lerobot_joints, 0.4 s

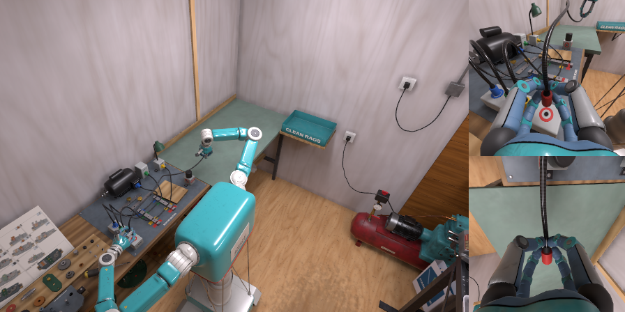R joints 109 103 -87 125 98 -92 93, 378 -423 1060, 23 -20 -95, 62 -73 30, 14, tips 0 -9 122, 9 0 121, 0 18 124, -17 0 124. L joints 20 84 -25 122 -25 30 -123, 411 224 996, 32 -92 -21, -61 -38 69, 14, tips 0 9 122, 10 0 121, 0 -18 124, -17 0 124. Torso joints 384. Base. Camera -421 681 2226, 35 -67 -65, -87 -49 4
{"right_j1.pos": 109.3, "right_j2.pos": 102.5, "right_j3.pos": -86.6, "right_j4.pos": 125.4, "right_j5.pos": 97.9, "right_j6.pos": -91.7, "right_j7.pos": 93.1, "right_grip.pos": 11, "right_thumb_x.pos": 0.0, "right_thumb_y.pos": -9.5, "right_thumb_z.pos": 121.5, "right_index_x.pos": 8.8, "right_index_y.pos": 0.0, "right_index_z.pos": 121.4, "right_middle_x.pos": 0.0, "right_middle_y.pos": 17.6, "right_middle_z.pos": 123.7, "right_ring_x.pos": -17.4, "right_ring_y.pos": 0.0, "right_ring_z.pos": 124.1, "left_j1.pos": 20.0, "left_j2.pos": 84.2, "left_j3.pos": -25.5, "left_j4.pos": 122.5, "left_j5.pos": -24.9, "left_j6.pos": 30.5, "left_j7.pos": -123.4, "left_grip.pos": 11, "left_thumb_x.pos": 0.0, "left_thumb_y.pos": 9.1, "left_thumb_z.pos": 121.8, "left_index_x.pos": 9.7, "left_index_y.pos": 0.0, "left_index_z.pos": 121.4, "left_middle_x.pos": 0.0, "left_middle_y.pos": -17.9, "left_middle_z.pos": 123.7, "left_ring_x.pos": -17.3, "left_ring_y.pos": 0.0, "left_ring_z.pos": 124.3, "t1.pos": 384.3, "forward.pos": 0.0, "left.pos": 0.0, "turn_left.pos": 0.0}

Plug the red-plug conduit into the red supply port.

{"right_j1.pos": 109.3, "right_j2.pos": 102.5, "right_j3.pos": -86.6, "right_j4.pos": 125.4, "right_j5.pos": 97.9, "right_j6.pos": -91.8, "right_j7.pos": 93.1, "right_grip.pos": 0, "right_thumb_x.pos": 0.0, "right_thumb_y.pos": 11.3, "right_thumb_z.pos": 107.4, "right_index_x.pos": -19.3, "right_index_y.pos": 0.0, "right_index_z.pos": 98.4, "right_middle_x.pos": 0.0, "right_middle_y.pos": -19.2, "right_middle_z.pos": 97.3, "right_ring_x.pos": 19.9, "right_ring_y.pos": 0.0, "right_ring_z.pos": 96.9, "left_j1.pos": 18.0, "left_j2.pos": 80.2, "left_j3.pos": -27.4, "left_j4.pos": 120.7, "left_j5.pos": -27.4, "left_j6.pos": 30.2, "left_j7.pos": -126.3, "left_grip.pos": 0, "left_thumb_x.pos": 0.0, "left_thumb_y.pos": -12.2, "left_thumb_z.pos": 106.7, "left_index_x.pos": -19.9, "left_index_y.pos": 0.0, "left_index_z.pos": 98.0, "left_middle_x.pos": 0.0, "left_middle_y.pos": 18.8, "left_middle_z.pos": 97.0, "left_ring_x.pos": 20.6, "left_ring_y.pos": 0.0, "left_ring_z.pos": 95.5, "t1.pos": 384.4, "forward.pos": 0.1, "left.pos": 0.0, "turn_left.pos": 0.0}
